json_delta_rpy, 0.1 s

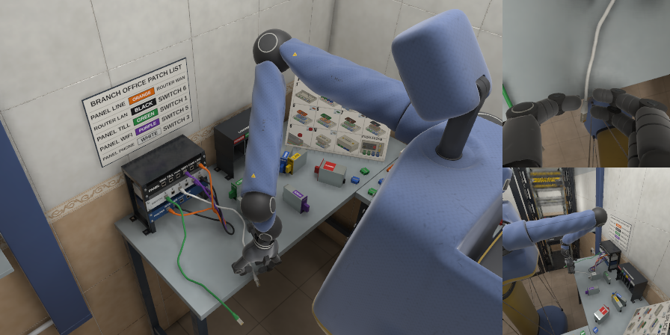R 461 62 21, 21 -1 -98, -35 -94 -7, 15, tips 0 -19 158, 15 18 159, -15 17 160. Base. Camera -125 637 1205, 54 -51 -67, -69 -73 1

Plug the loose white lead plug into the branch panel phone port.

{"arm": {"position": {"x": -2.9, "y": 1.6, "z": -4.8}, "rotation": {"roll": 0.3, "pitch": -1.5, "yaw": -0.1}, "grip": 0.08, "thumb": {"thumb_x": 0.0, "thumb_y": 3.3, "thumb_z": -1.0}, "index": {"index_x": 0.0, "index_y": -2.2, "index_z": -2.0}}, "base": {"forward": -0.1, "left": -0.1, "turn_left": 0.0}}
